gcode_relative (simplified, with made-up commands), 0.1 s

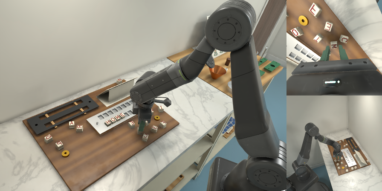R 499 -128 880, 0 0 -100, -42 91 0, 30. Base. Camera 353 530 1588, 18 -76 -63, -93 -34 14

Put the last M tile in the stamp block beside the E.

G91 G1 X-0.3 Y0.1 Z-2.4
